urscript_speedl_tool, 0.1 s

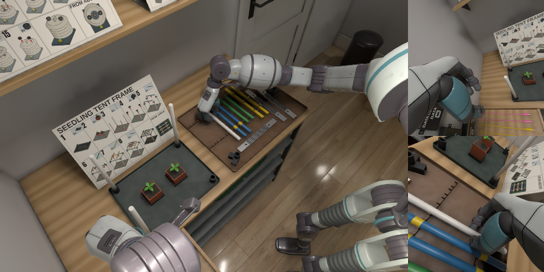R 25 976 792, 17 97 15, -72 23 -65, 9, tips 21 43 152, 34 72 154, 8 72 154. L -159 568 113, 0 100 0, 92 0 -40, 36, tips 21 -30 153, 34 -86 155, 9 -86 154. Base. Camera 1003, -1 82 57, 100 1 0

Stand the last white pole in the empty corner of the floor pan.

speedl(in_tool([-0.004, -0.018, -0.065, 0.00, 0.00, 0.00]), a=5) # right
rq_move(255) # right
set_thumb([0.000, 0.000, 0.000]) # right
set_index([0.000, 0.000, 0.000]) # right
set_middle([0.000, 0.000, 0.000]) # right
speedl(in_tool([0.000, 0.000, 0.000, 0.00, 0.00, 0.00]), a=5) # left
rq_move(179) # left
set_thumb([0.000, 0.000, 0.000]) # left
set_index([0.000, 0.000, 0.000]) # left
set_middle([0.000, 0.000, 0.000]) # left
set_base([0.000, 0.000, 0.00])
